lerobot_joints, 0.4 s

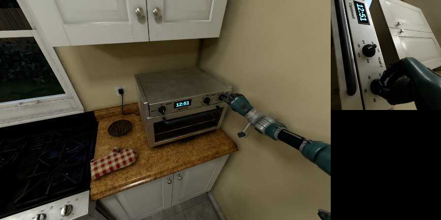R joints 43 78 -62 70 44 51 -5, 622 -497 1248, 99 -4 -13, 13 70 70, 7, tips 20 36 125, 24 64 125, 4 52 122, -10 42 56, -22 41 51. Torso joints 882. Base. Head -14 37. Camera 132 -28 1617, 77 -19 -61, -25 -97 0
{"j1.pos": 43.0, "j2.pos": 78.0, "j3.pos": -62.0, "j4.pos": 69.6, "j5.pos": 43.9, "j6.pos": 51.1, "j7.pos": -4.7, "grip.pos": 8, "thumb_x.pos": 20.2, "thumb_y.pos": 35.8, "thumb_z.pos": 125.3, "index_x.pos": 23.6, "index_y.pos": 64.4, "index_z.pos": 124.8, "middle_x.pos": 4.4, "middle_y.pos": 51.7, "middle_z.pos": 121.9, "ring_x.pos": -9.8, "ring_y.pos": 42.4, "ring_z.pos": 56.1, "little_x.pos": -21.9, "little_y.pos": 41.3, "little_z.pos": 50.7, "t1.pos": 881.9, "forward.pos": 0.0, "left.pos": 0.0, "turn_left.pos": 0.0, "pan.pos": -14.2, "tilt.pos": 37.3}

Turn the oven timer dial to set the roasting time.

{"j1.pos": 46.7, "j2.pos": 80.3, "j3.pos": -62.3, "j4.pos": 71.8, "j5.pos": 26.3, "j6.pos": 43.9, "j7.pos": -16.2, "grip.pos": 0, "thumb_x.pos": 20.1, "thumb_y.pos": 74.3, "thumb_z.pos": 104.9, "index_x.pos": 21.2, "index_y.pos": 45.9, "index_z.pos": 118.9, "middle_x.pos": 4.8, "middle_y.pos": 44.6, "middle_z.pos": 117.7, "ring_x.pos": -9.9, "ring_y.pos": 42.2, "ring_z.pos": 56.3, "little_x.pos": -21.6, "little_y.pos": 41.3, "little_z.pos": 50.6, "t1.pos": 881.7, "forward.pos": 0.2, "left.pos": 0.0, "turn_left.pos": 0.0, "pan.pos": -14.2, "tilt.pos": 37.3}
